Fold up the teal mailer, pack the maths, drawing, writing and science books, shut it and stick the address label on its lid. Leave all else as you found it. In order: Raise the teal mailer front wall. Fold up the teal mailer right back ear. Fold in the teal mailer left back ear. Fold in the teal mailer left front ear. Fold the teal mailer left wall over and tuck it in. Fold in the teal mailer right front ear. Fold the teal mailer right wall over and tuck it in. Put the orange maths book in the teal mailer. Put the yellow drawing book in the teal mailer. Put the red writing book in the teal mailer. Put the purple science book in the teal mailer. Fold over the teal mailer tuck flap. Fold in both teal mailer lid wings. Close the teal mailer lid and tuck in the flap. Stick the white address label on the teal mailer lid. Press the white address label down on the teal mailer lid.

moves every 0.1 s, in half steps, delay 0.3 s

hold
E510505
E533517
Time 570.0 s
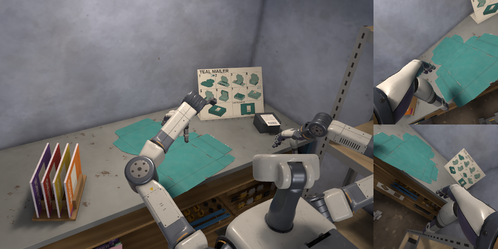C532 R623709538500600500446500584096t515488623i521606624m504606625r487607622l472604602e703668470 L510694540500600500554500416096t515512623i521394624m504394625r487393622l472396602e483679455

E559530
E572537
E561532
hold
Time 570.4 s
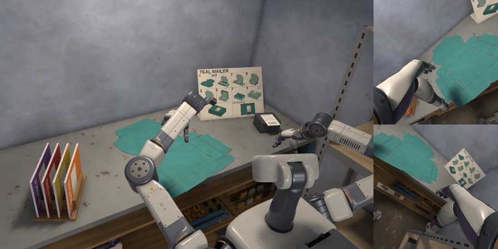C532 R623709538500600500446500584096t515488623i521606624m504606625r487607622l472604602e703668470 L510694540500600500554500416096t515512623i521394624m504394625r487393622l472396602e483679455

hold
hold
hold
hold
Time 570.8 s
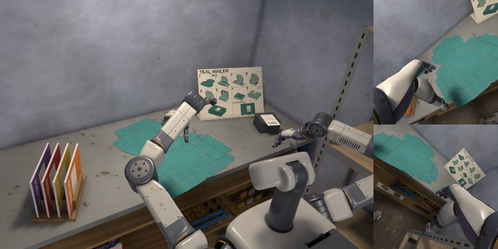C532 R623709538500600500446500584096t515488623i521606624m504606625r487607622l472604602e703668470 L510694540500600500554500416096t515512623i521394624m504394625r487393622l472396602e483679455

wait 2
R500496500 L500496500
R500488500e500488500 L500488500e500488500
R500474500e500472500 L500474500e500474500
R500460500e500458500 L500460500e500460500
R500448500e500454500 L500448500e502452501
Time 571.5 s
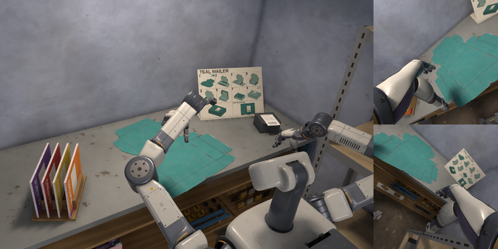C532 R623709538500600500446500584096t515488623i521606624m504606625r487607622l472604602e703668470 L510694540500600500554500416096t515512623i521394624m504394625r487393622l472396602e483679455

R500444500e500454500 L500444500e503448499
R500448500e500456500 L500448500e502452501
R500456500e500456500 L500454500e500456500
R500456500e500456500 L500456500e500456500
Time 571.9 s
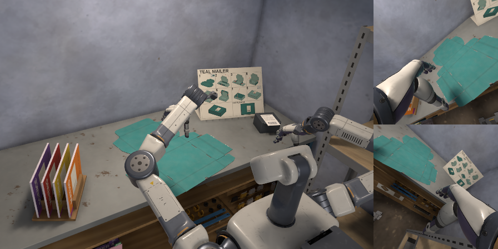C532 R623701538500600500446500584096t515488623i521606624m504606625r487607622l472604602e703661470 L510686540500600500554500416096t515512623i521394624m504394625r487393622l472396602e483672455

R500458500e500456500 L500458500e498456499
R500458500e500456500 L500458500e498456499
R500454500e500454500 L500454500e500454500
R500456500e500454500 L500454500e500454500
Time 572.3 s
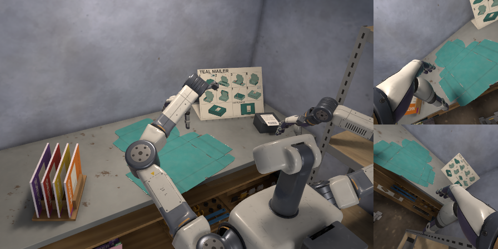C532 R623691538500600500446500584096t515488623i521606624m504606625r487607622l472604602e703652470 L510677540500600500554500416096t515512623i521394624m504394625r487393622l472396602e484663455

R500456500e500454500 L500454500e500456500
R500456500e500454500 L500456500e500456500
R500454500e500456500 L500456500e500456500
R500458500e500456500 L500458500e498456499
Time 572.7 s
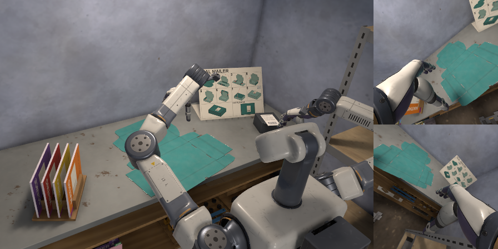C532 R623683538500600500446500584096t515488623i521606624m504606625r487607622l472604602e703643470 L510668540500600500554500416096t515512623i521394624m504394625r487393622l472396602e483654455

R500470500e501458498 L500468500e496462500
R500484500 L500484500
hold
hold
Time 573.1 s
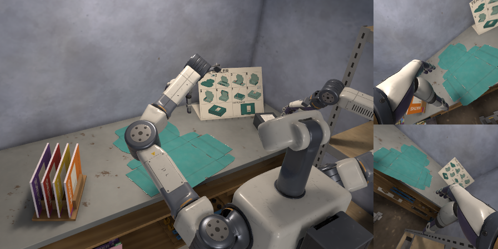C532 R623674538500600500446500584096t515488623i521606624m504606625r487607622l472604602e703635470 L510659540500600500554500416096t515512623i521394624m504394625r487393622l472396602e483646455

hold
hold
hold
hold
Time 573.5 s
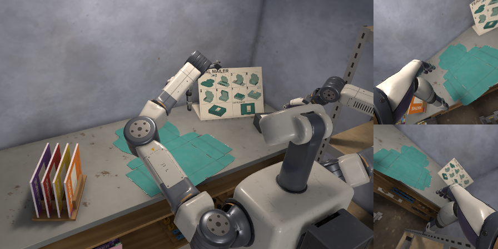C532 R623672538500600500446500584096t515488623i521606624m504606625r487607622l472604602e703631470 L510657540500600500554500416096t515512623i521394624m504394625r487393622l472396602e483643455

R499500502
R497498505503496499500
R493498510504494500500e503514517
R490496517507490499500e502522528
R487496523509488500500e501528536
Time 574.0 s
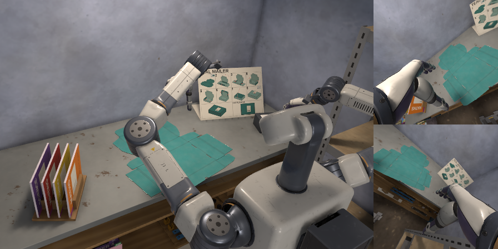C532 R623672538500600500446500584096t515488623i521606624m504606625r487607622l472604602e703631470 L510657540500600500554500416096t515512623i521394624m504394625r487393622l472396602e483643455

R485496528510486498500e501534540
R482494534512486499500e499542548
R479494536514484498500e497548554 L500500500
R477492540516482499500e493554558
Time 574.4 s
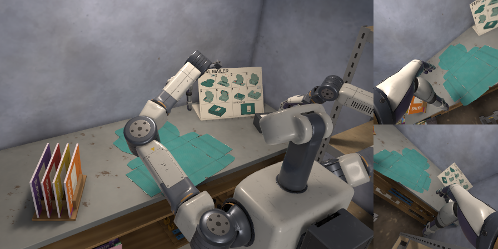C532 R621671542501600505440497580096t515488623i521606624m504606625r487607622l472604602e704635474 L510657540500600500554500416096t515512623i521394624m504394625r487393622l472396602e483643455

R474492545518482500500e489560561
R474492552519484502500e486570562
R472492555521484503500e478576565
R469492556521486503500e470584568
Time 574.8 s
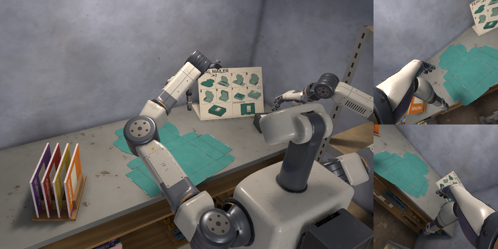C532 R616670550501599515431490572096t515488623i521606624m504606625r487607622l472604602e703644485 L510657540500600500554500416096t515512623i521394624m504394625r487393622l472396602e483643455

R471494557520488505500e462586566
R472498560518490504500
R474504561517492506500e449594558
R473510562517494506500e440594553
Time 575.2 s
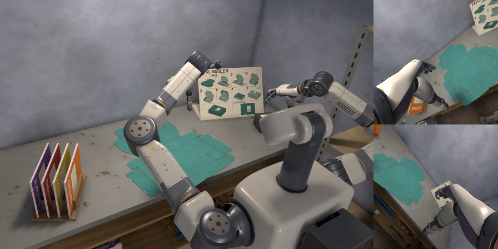C532 R611668561497596527424479562096t515488623i521606624m504606625r487607622l472604602e699659498 L510657540500600500554500416096t515512623i521394624m504394625r487393622l472396602e483643455

R476518561513496506500e434594546
R475524559511498505500e421596545
R475532557506500505500e417598536
R476542555505502504500e409596528
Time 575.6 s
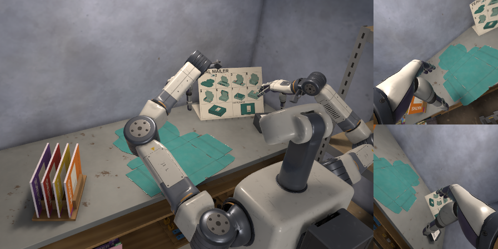C532 R606669574491592538422470555096t515488623i521606624m504606625r487607622l472604602e689677509 L510657540500600500554500416096t515512623i521394624m504394625r487393622l472396602e483643455

R476554551500504504500e407592518
R474564545496504503500e405586510
R471572537492504503500e402580502
R469578529490502502500e401574495
